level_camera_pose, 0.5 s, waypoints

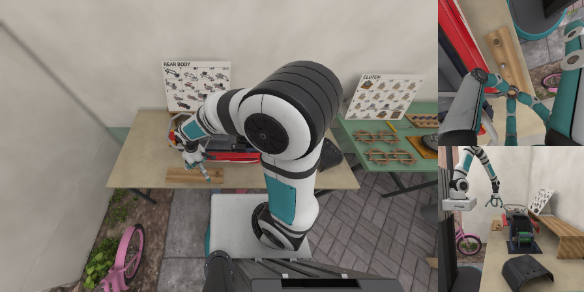R -110 679 336, 4 100 1, -97 4 -26, 20, tips 0 -19 133, 112 -36 129, 12 15 133, -9 13 132, -57 -19 147. Base. Head 0 57. Camera 906, 0 84 54, 100 0 0
R472670334504600501403504474020t500500500i500500500m500500500r500500500l500500500 B500500500 E500500

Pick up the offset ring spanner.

R467673326502600500420502440006t500519484m489484486r508487488
